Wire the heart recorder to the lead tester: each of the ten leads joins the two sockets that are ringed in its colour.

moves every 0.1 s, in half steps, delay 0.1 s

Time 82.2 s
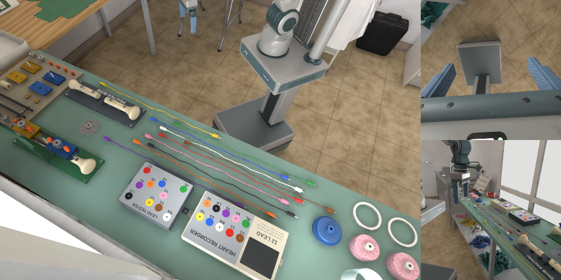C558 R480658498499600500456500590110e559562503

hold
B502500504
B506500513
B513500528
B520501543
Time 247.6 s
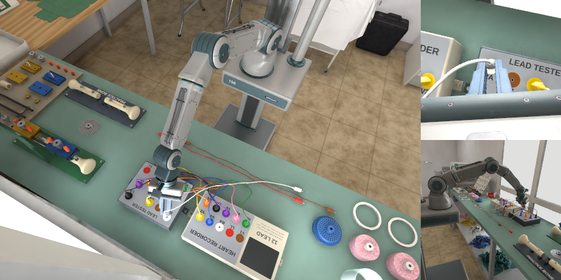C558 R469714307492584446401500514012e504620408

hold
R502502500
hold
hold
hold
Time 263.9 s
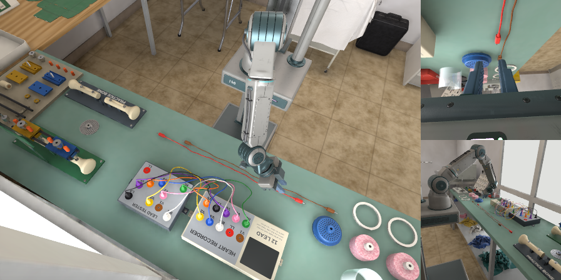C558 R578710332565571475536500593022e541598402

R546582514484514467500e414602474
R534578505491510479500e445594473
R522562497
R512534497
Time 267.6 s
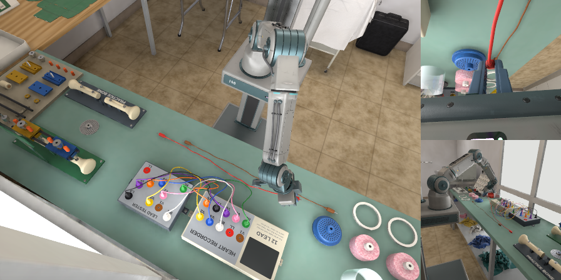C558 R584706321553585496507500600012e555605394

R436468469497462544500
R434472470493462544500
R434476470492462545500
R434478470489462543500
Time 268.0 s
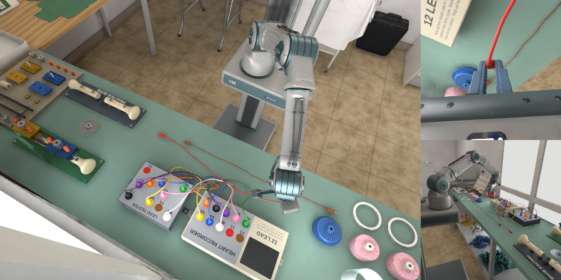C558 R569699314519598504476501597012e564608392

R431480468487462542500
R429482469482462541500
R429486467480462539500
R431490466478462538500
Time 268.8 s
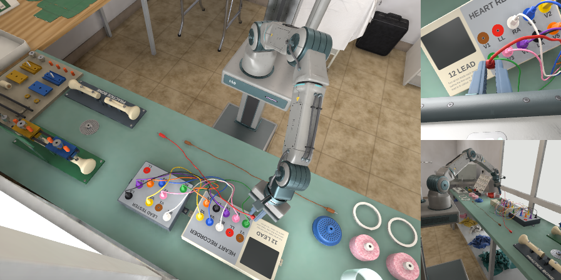C558 R539695299470590469428500570012e570604395

R427552467479478517500
R443574474490488508500
R468574485
R489558494
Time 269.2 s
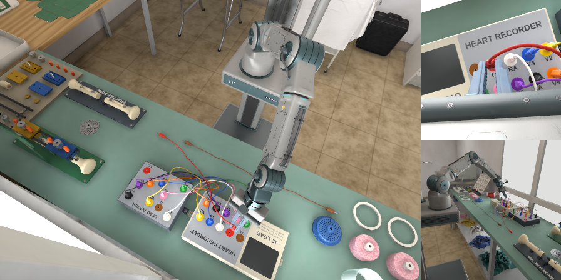C558 R527706294467584458421500562012e567609392

R500530500498500500500
hold
hold
hold
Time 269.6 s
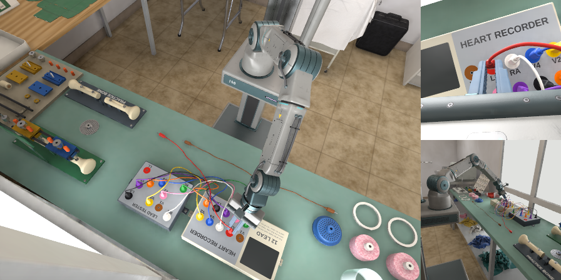C558 R527711294466584457421500561012e567614389

R498506500
R498512500
R498516500
R500514500
R500514502
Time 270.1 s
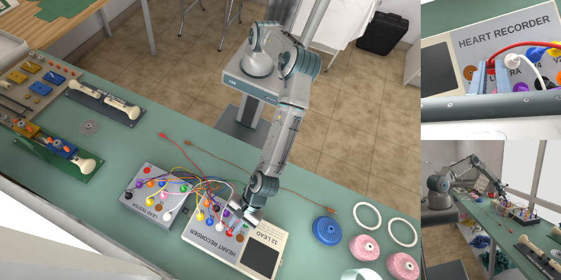C558 R527713293467584457421500561012e567616389

R500516502
R498514500
hold
hold
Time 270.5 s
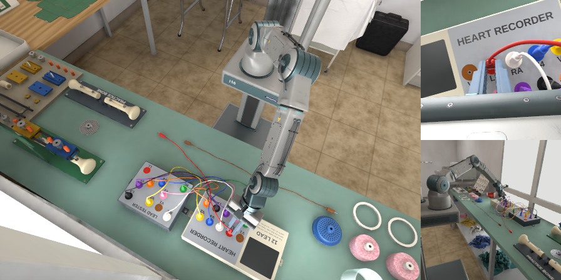C558 R527716294467584457421500561012e567617388

R498512500
R498520500
R498526500
R498530500
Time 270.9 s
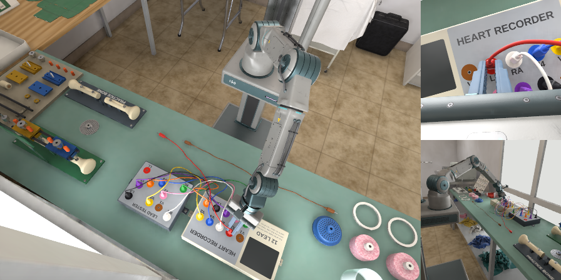C558 R527716294466584457421500561012e567617388

R498524500
R498522500
R498510500
R498498500
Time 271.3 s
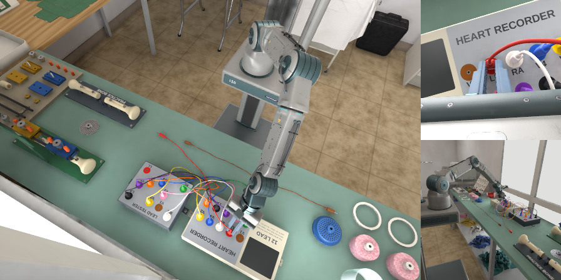C558 R527717294466583456421500561012e568618388

R498496500
hold
hold
R498496500500500500510
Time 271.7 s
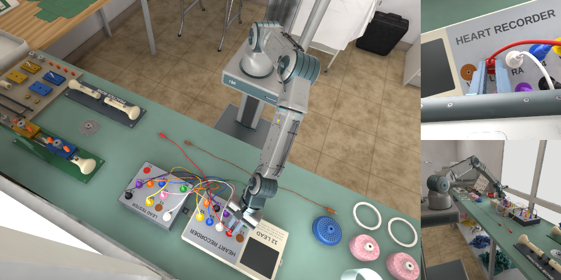C558 R527717294467584457421500561012e567618388

R498496500500500500509
hold
hold
R505486505
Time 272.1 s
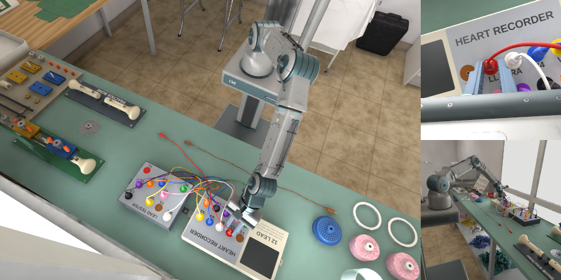C558 R526717294467584457421500561021e566617388

R514460515
R531430528502504498500
R552412542507510494500
R568418546515518486500
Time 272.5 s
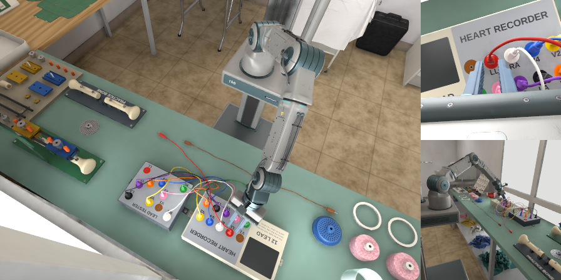C558 R530709297467584458422501562021e569610391

R576440545524528478500
R576464538528536471500
R580480536529538467500
R581490533527538465500
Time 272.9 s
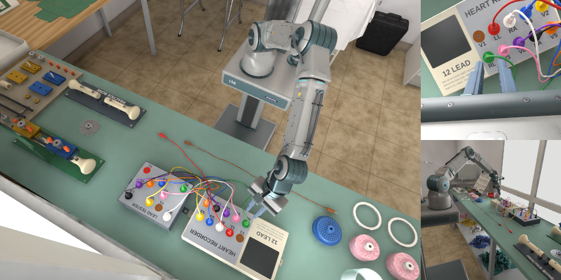C558 R547695307476595479437501578021e573602397

R581496531525540464500
R581502531522540460500
R578506530520540459500
R580512529515538458500
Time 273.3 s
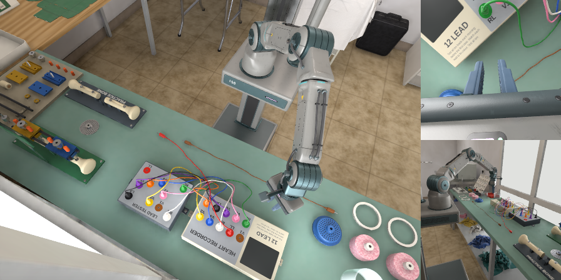C558 R564694313499600499461501592021e570604395

R582516527513538456500
R582518527511540457500
R577520526506540456500
R579524523503538456500
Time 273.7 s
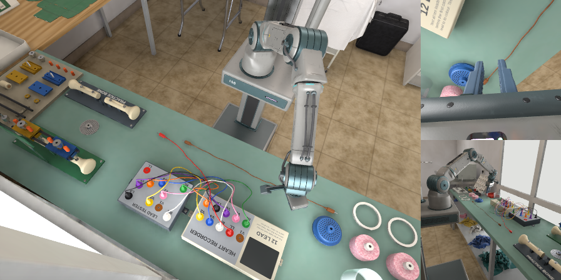C558 R580698319530595503489500599021e566603396

R577526522499538457500
R576532520496538456500
R574534518494540456500e457500501
R573540515490540457500e443514494
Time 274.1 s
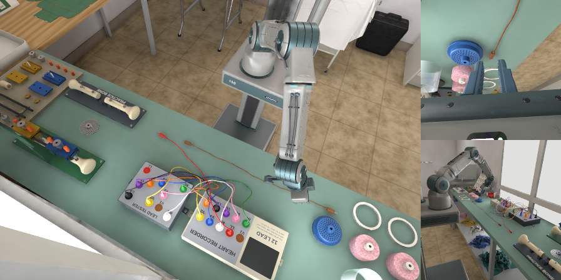C558 R597704323558581490517500599021e558601397

R572546513487538458500e423534486
R568558510485536462500e410562475
R563572507485530470500e418594465
R554578502489520480500
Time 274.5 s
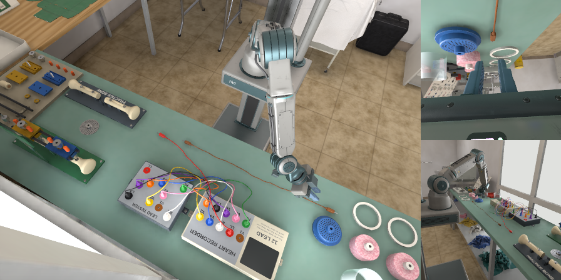C558 R612715326572560466543500590021e543613392

R536572498
R520550496497504497500
R508522498
hold
